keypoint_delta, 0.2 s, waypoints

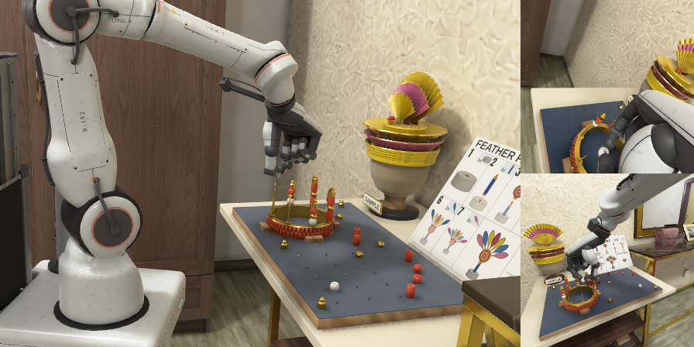R 68 368 1296, -4 100 1, 51 1 86, 1, tips 24 49 155, 26 80 157, 9 63 91, -15 60 82, -31 59 74. Camera 527, 2 27 96, 100 -6 0

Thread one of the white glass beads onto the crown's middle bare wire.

R495525512499499507494499500t500504499i501497499m500500500r500500500l501500500
